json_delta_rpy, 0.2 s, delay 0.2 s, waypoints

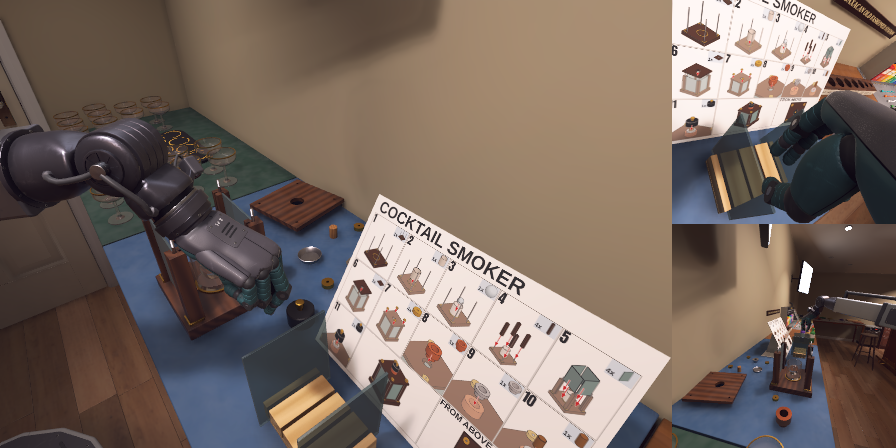R 506 -627 1093, 0 0 -100, 45 -90 0, 21, tips 15 30 122, 24 65 123, 6 66 123, -9 31 79, -18 32 70. Base. Camera 286 -938 1457, 64 52 -56, 61 -79 -2

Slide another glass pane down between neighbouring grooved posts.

{"arm": {"position": {"x": -7.2, "y": -53.7, "z": -6.6}, "rotation": {"roll": -0.4, "pitch": 0.0, "yaw": -9.5}, "thumb": {"thumb_x": 0.1, "thumb_y": -0.3, "thumb_z": 0.1}, "index": {"index_x": 0.0, "index_y": 0.8, "index_z": 0.0}, "middle": {"middle_x": 0.0, "middle_y": -0.1, "middle_z": -0.7}, "ring": {"ring_x": -0.1, "ring_y": 0.2, "ring_z": -1.2}, "little": {"little_x": 0.4, "little_y": 0.9, "little_z": 0.9}}, "base": {"forward": -0.1, "left": 0.3, "turn_left": 0.0}}
